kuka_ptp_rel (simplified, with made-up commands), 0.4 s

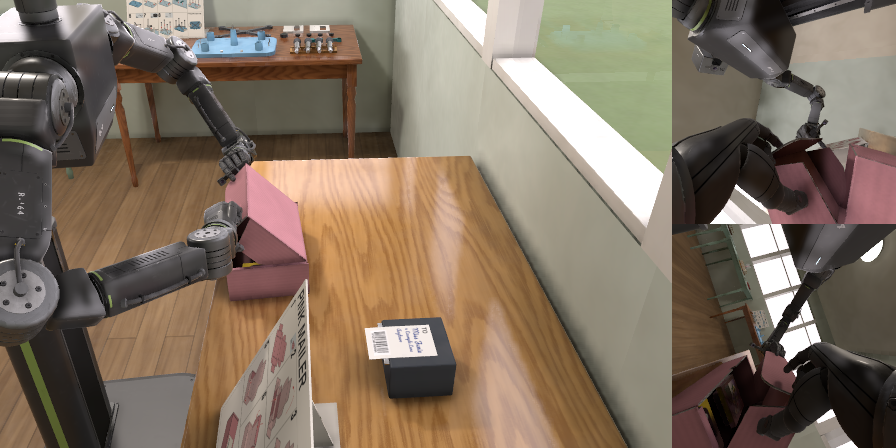R joints -6 60 -26 121 127 -42 -117, 341 -119 946, 38 61 -69, -29 79 54, 43, tips 13 1 104, 13 78 105, 5 37 62, -8 33 56, -18 32 50. L joints 46 58 -98 95 13 64 -4, 357 105 926, 35 -89 -31, 47 45 -76, 40, tips 12 -4 104, 12 -77 105, 5 -37 61, -8 -34 54, -18 -33 49. Torso joints 791. Base. Camera 410 -1111 1567, 11 84 -53, 99 -14 -1

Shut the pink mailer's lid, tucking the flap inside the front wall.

R: PTP_REL {A1 10.64, A2 3.31, A3 -8.70, A4 4.63, A5 -10.16, A6 6.46, A7 28.66}
R: GRIP(43.6)
L: GRIP(37.9)
